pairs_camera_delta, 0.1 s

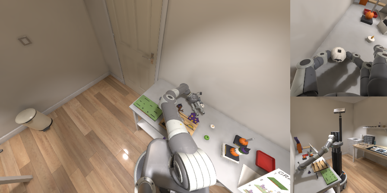R 584 95 1063, 75 63 21, -39 67 -63, 43, tips 0 -35 175, 30 110 169, 0 31 178, -30 110 168. Base. Camera 961, 0 -58 -81

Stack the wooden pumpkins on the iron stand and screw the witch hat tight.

position x=-1 y=-4 z=-13 rotation rx=+6.4 ry=-3.9 rz=+8.2 grip=-15 thumb thumb_x=+0 thumb_y=+12 thumb_z=-3 index index_x=+0 index_y=-8 index_z=+5 middle middle_x=+0 middle_y=-18 middle_z=-5 ring ring_x=+0 ring_y=-8 ring_z=+5 | base forward=+0 left=+0 turn_left=+0.0
